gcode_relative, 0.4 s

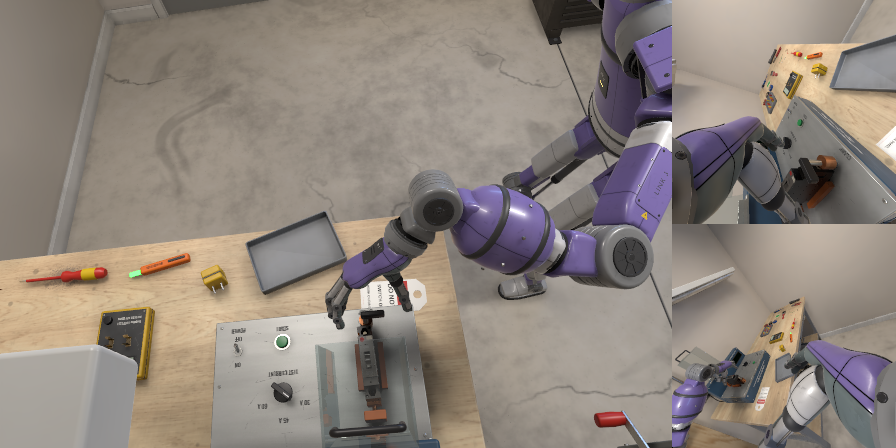R 368 -83 408, -11 88 -46, 98 2 -19, 96, tips 15 -12 123, 21 106 124, 4 106 125, -13 107 122. L 586 471 223, 0 53 -85, -100 0 0, 96, tips 15 10 123, 20 -101 126, 4 -103 125, -12 -99 123. Camera 577 710 978, 7 -47 -88, -99 7 -11

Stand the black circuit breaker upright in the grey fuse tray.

T2 G91 G1 X3.4 Y7.4 Z-3.0 A-0.1 B0.3 C-0.8 S87.8
T2 M100 (thumb) 0.0 -10.4 2.1
T2 M100 (index) -0.2 6.7 2.0
T2 M100 (middle) 0.1 5.4 0.1
T2 M100 (ring) 0.0 0.2 -1.3
